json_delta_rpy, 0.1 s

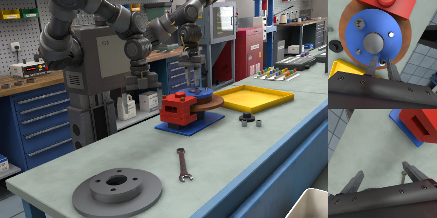R 419 -161 140, 0 -1 -100, 59 80 0, 110. L 386 185 155, 0 0 -100, -100 -9 0, 28. Base. Camera 1211 -940 459, -64 71 -29, 76 65 -7

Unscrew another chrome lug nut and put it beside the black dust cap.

{"left": {"position": {"x": -0.2, "y": -0.6, "z": 0.2}, "rotation": {"roll": 0.0, "pitch": 0.1, "yaw": -11.7}}}
